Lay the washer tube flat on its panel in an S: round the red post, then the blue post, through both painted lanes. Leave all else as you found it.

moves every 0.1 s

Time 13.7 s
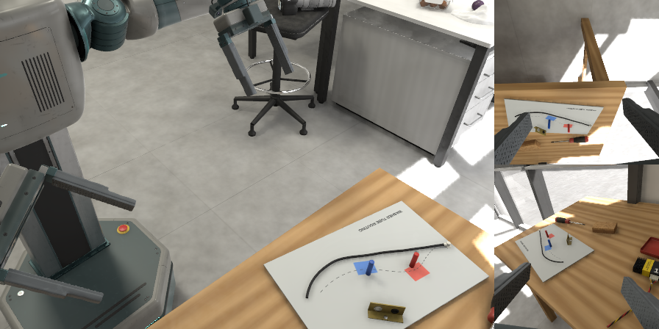C540 R454621343589545499483531406128e346659326 L513621462543581461565501576128e495598565

R499499500 L499499500500500500496
L499500494498497502500
L501503485496492506495
L503505475494487509500
L505507468493484512495
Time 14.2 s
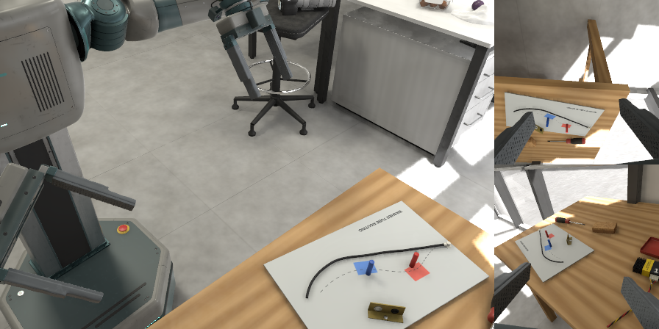C540 R454621343589545499483531406128e346659326 L514622457541583461558509581113e499602560

L505508464493483513500
R498499500 L504509463493483513495
L504509462493483513500
L504509462493483512495e518512456
L505509462493483512500e515508460
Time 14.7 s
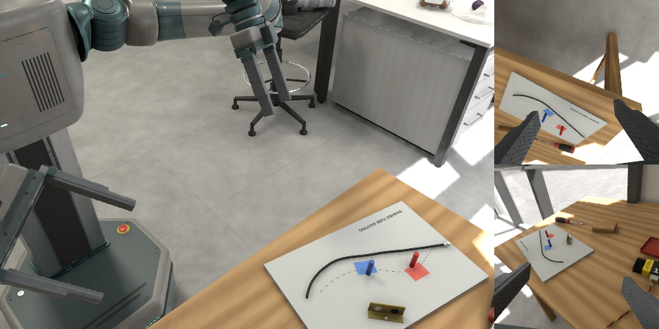C540 R454621343589545499483531406128e346658326 L516626442535586462535526590104e509611540

L505510462493482512495e513507461
L504510462494482513500e512509460
L504510462494482513494e511506464
L505510462494483513500e509503466
L505511463495482512495
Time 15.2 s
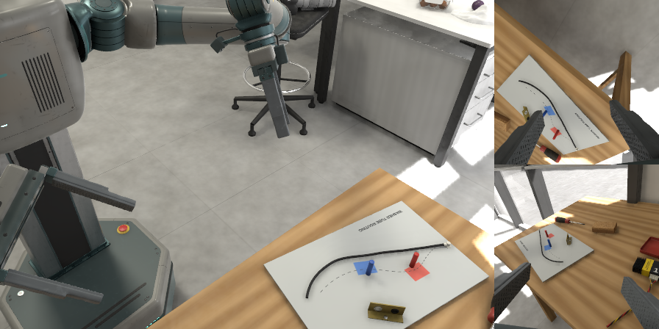C540 R453621343589545499483531406128e346659326 L519630427528588463506537593087e514613526

L505511463495482512500
L505511463495482512495
L505512463495482513500
L505513464496482513494
L505513464496482513500
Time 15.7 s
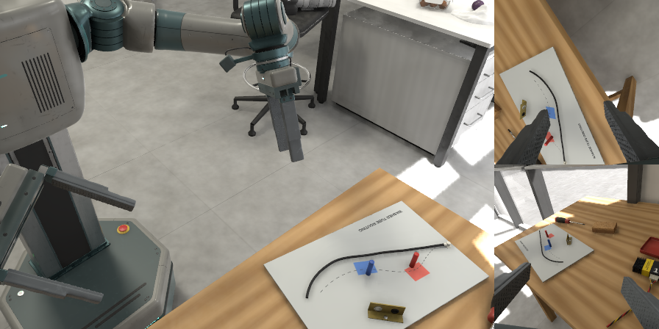C540 R453621343589545499483531406128e346659326 L522635413521591464477541588077e516617511

L504514464497482512495
L504514464497481512500
L504515464497481512495
L505516465497481512500
L505517465497481512494
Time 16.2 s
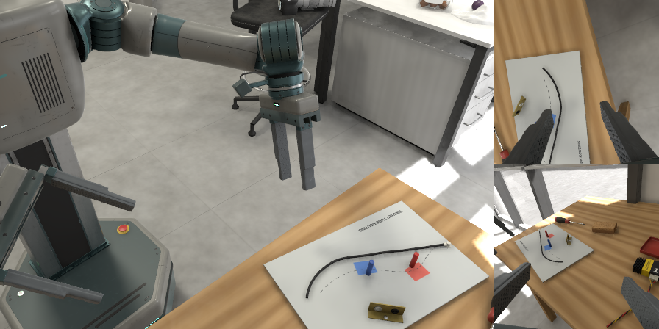C540 R453621343589545499483531406128e346659326 L524642398514592465448537577060e516621497

L505517466498481512500
L505518466498481512495
L504518466499481513500
L504520467499481513494
L504521467499481512500
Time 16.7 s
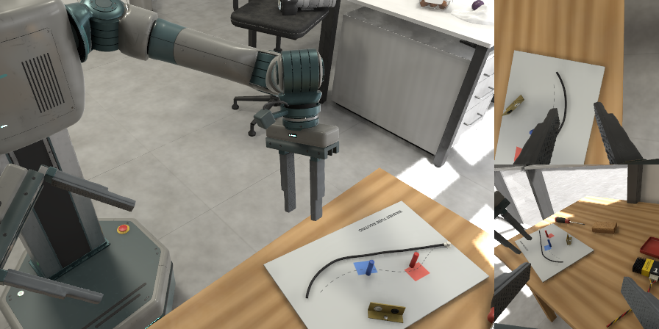C540 R453621343589545499483531406128e346659326 L526650385507594466424527560050e514625484

L504522468500481512495
L504522469500481512500
L504523470500481512494
L504524471500481512500
L504525472501481511496
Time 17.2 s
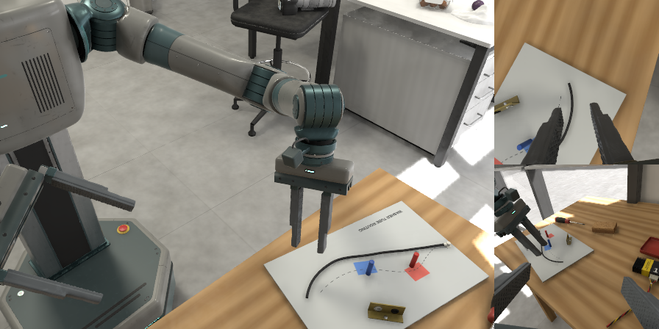C540 R453621343589545499483531406128e346659326 L528659373499594467408512538034e511629472

L504525474501480511500
L503523476502480510500
L502517483501484508500
L501510490501490505500
hold
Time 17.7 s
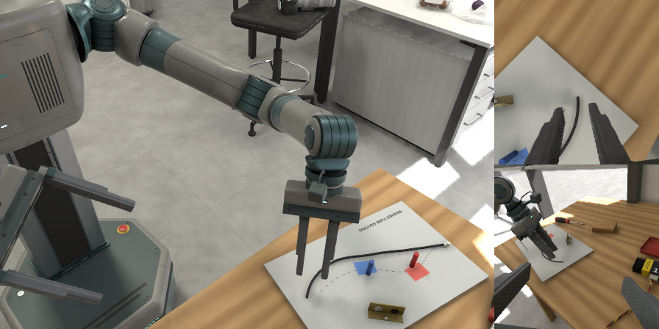C540 R453621343589545499483531406128e346658326 L530667365494595469402500517035e507631462

hold
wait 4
L499498501
L499497502
hold
hold
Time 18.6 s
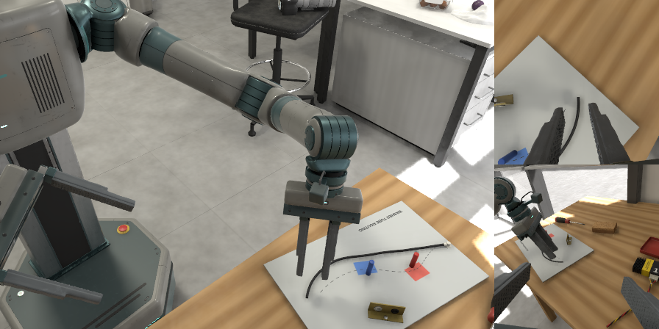C540 R453621343589545499483531406128e346659326 L530667365495595468401500517035e507631462

hold
L499500500
L499507499
L498515498
L498521497
L498522497
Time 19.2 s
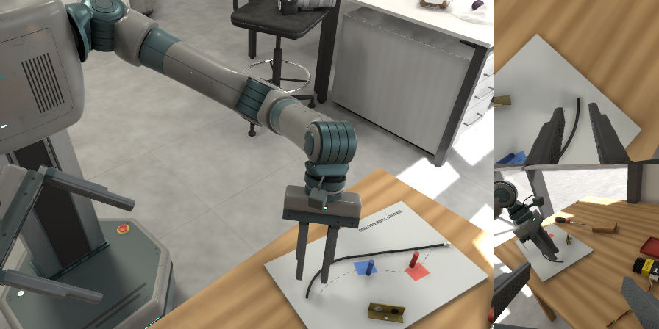C540 R453621343589545499483531406128e346659326 L530670364495595468401500517035e506633462

L499520498
L499516499
L499510500
L499506500
hold
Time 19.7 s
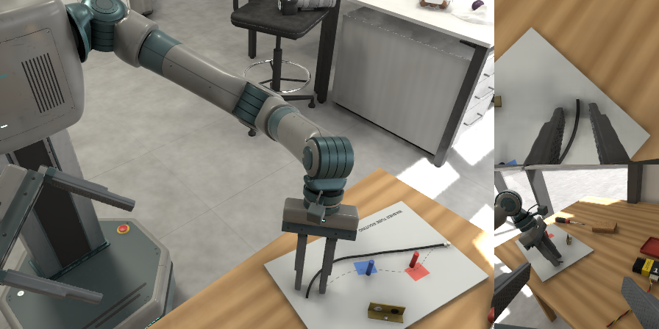C540 R453621343589545499483531406128e346659326 L529677363494595468401500517035e505636462

hold
L499500501500500500465
hold
hold
hold
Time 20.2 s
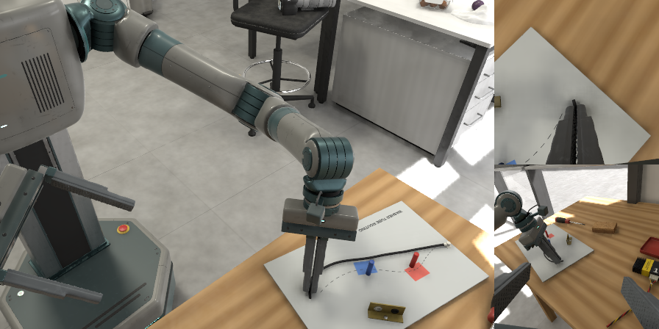C540 R453621343589545499483531406128e346659326 L529677363495595468401500517003e505636462

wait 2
L499491501500506499500
L499482501500512497500
L501471501500518496500
L502465501500521495500
L504460500500523494500
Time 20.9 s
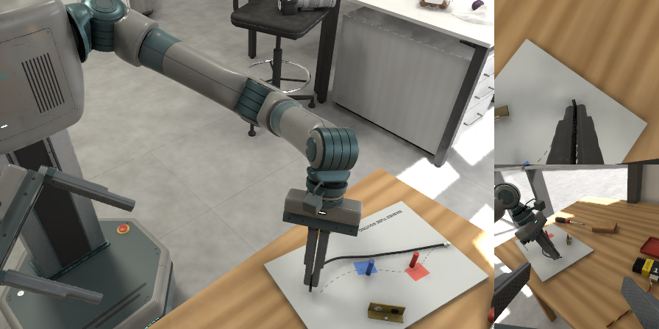C540 R453621343589545499483531406128e346659326 L530670364493595469405503532003e506631461

L506457500500523493500
L510454498499523492500
L513451498499522491500
L518449495497522490500
L522447492496522489500
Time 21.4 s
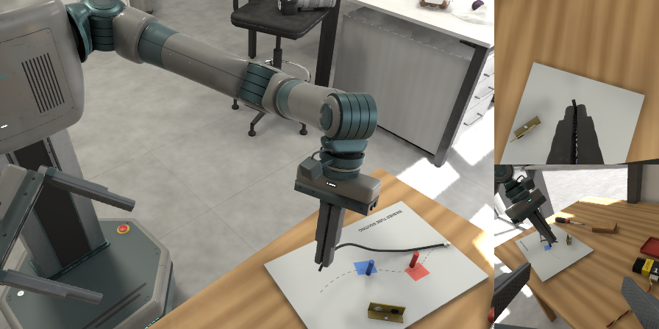C540 R453621343589545499483531406128e346659326 L534653363494595471421513559003e508618456

L528448486495520488500
L533450479494518486500
L537457472492514486500
L539467466491510485500
L539481460488505485500
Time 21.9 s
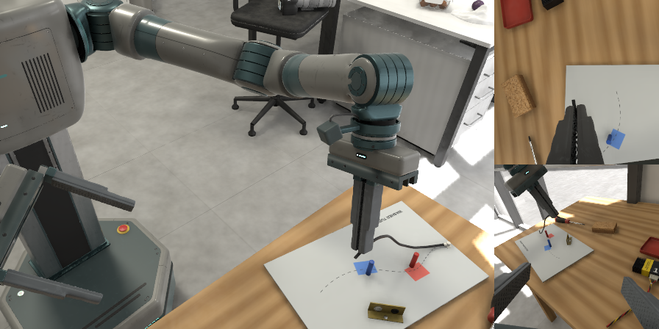C540 R453621343589545499483531406128e346659326 L547635354501593464440530574003e505602447

L537493455486501484500
L532506455485498485500
L525517459486498487500
L515528467489498491500
L505534476
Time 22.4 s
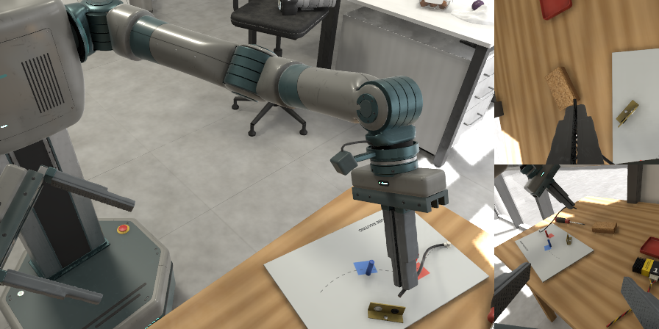C540 R453621343589545499483531406128e346658326 L559637337517584449448552568003e501603440

L498534485496499498500
L494530492e497516497
L494520497
hold
L497504501
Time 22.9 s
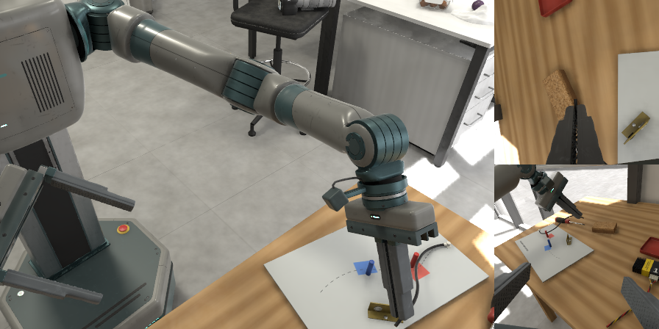C540 R453621343589545499483531406128e346658326 L558648333519582446449555566003e501610440

hold
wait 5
L499498502
hold
hold
L495499511503502504500
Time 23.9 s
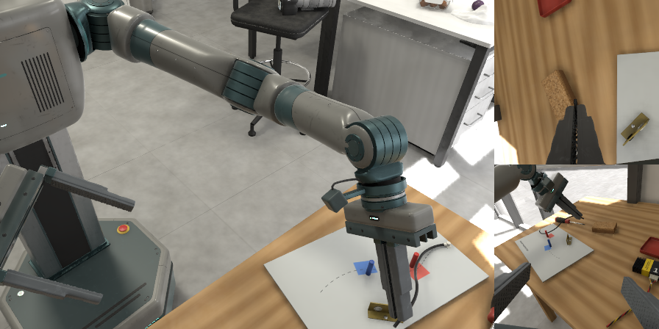C540 R453621343589545499483531406128e346658326 L558648333519582446449555566003e501610440

L491499520506503507500
L486497533510503511500
L483495543512504514500
L480492552514504517500
L477492559514503519500
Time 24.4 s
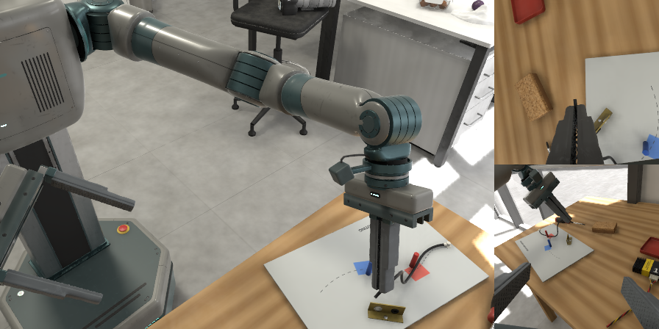C540 R453621343589545499483531406128e346658326 L553647347503590457444537574003e503607443

L474496562513502519500
L471503562511501518500
L469513557507501515500
L467523551504500513500
L467533543501497511500
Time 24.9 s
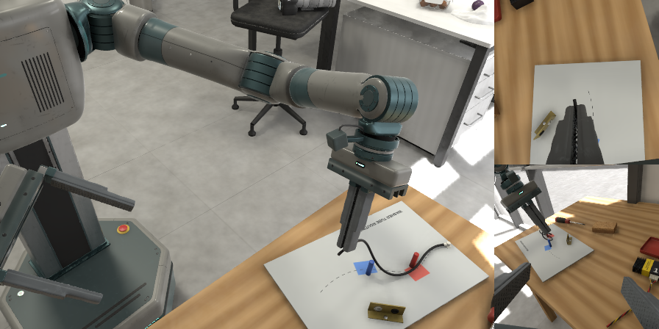C540 R453621343589545499483531406128e346658326 L542651369484593467439516578003e509613457

L467540534499493511500e507549546
L469544523497489511500e502549542
L472545513497486511500
L477541502497485509500
L482535491498485507500
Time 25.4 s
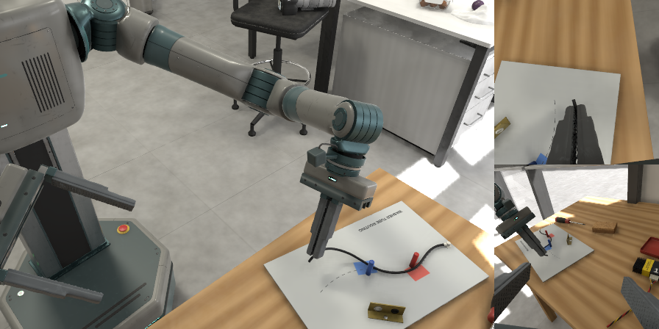C540 R453621343589545499483531406128e346658326 L531668375477589461426510566003e510632473

L489526479500487504500
L495518469502488502500
L501511464505490499500
L504507464507491497500
L505506471509492496500
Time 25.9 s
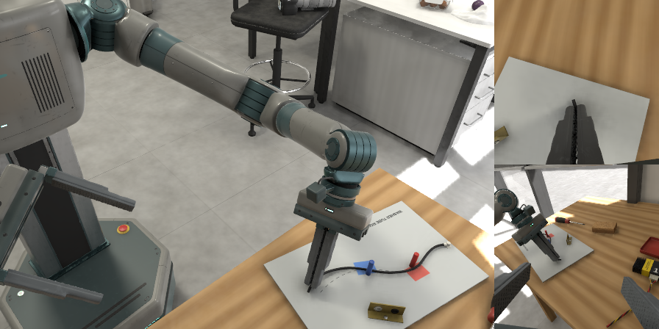C540 R453621343589545499483531406128e346658326 L531675363481591462417506555003e506635464

L504506479509493495500
L502504488507495496500
hold
hold
hold
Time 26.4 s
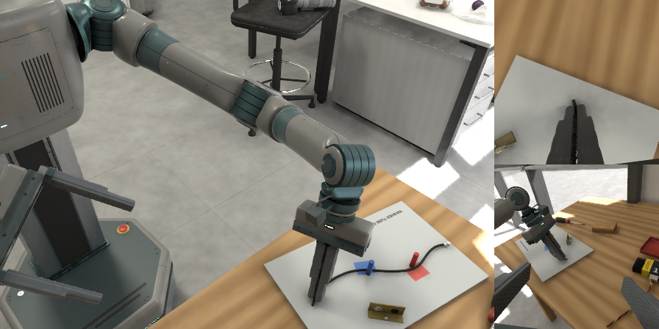C540 R453621343589545499483531406128e346658326 L532676359487594469414505551003e504631455

hold
hold
hold
L499499500
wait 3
L499499501500500500522
hold
hold
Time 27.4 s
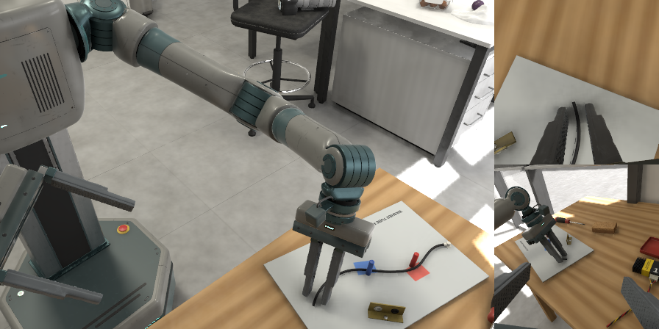C540 R453621343589545499483531406128e346658326 L532676359487594469414505551025e504631455

hold
L499497501500500500506
L498490501
L497480503500500499511
L494467507
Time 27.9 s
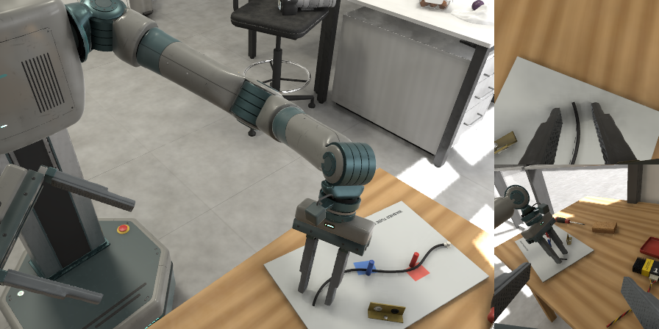C540 R453621343589545499483531406128e346658326 L531674359487594469414505551042e504630455

L490457512499500500513
L484451519
L478449525500500500510
L475452529
L474457530500500500505e511490522
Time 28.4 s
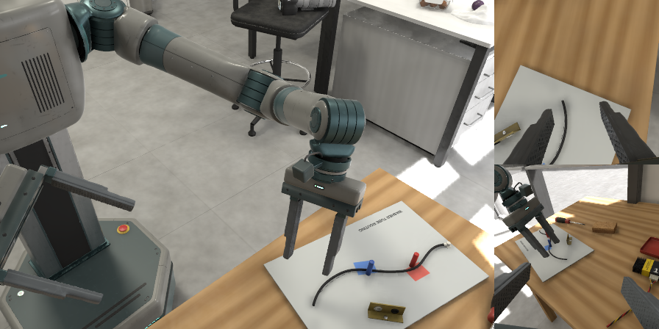C540 R453621343589545499483531406128e346658326 L525657366488594468414506551065e508626462

L476465527e511487522
L480473523e511484520
L487483515e508486514
Le504491505
L496496503
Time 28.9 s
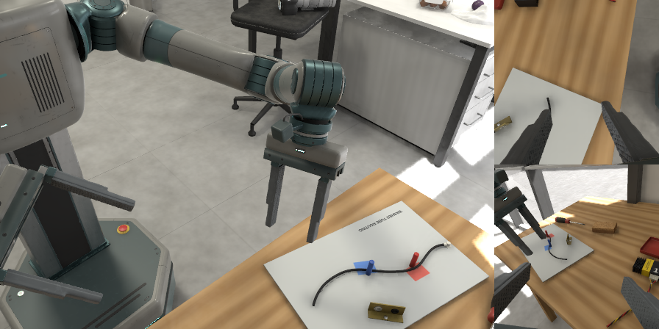C540 R453621343589545499483531406128e346659326 L519647374488594468414506550070e512622470

hold
hold
hold
hold
hold
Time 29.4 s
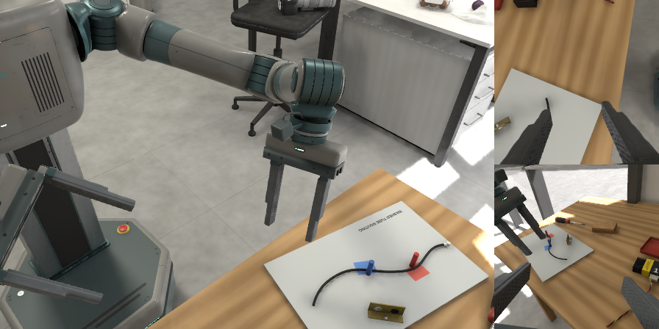C540 R453621343589545499483531406128e346658326 L518646374487594468414506551070e512621470

hold
L499499501
hold
hold
hold
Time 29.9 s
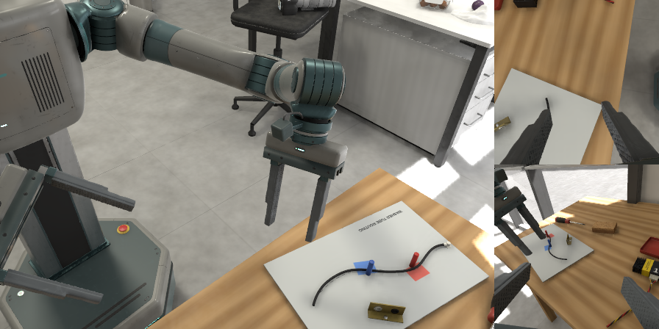C540 R453621343589545499483531406128e346658326 L518646374487594468414506551070e512621470

done
